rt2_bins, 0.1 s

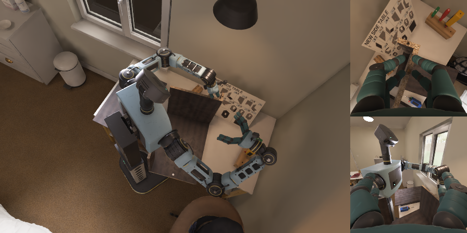R 315 -301 1478, -28 96 0, 96 28 -1, 112, tips 18 -73 127, 19 73 127, -19 73 127, -19 -73 127. L 523 -47 1206, 35 -20 -91, -50 -86 0, 12, tips 18 14 132, 19 -14 131, -19 -14 131, -19 14 131. Base. Camera -177 -432 2448, 29 29 -91, 82 -57 8

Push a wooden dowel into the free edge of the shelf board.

0 128 128 128 128 128 128 0 128 128 128 128 128 128 128 128 128 128 128 128 130 131 128 128 128 128 228 128 128 128 128 128 128 128 128 128 128 128 128 128 128 128
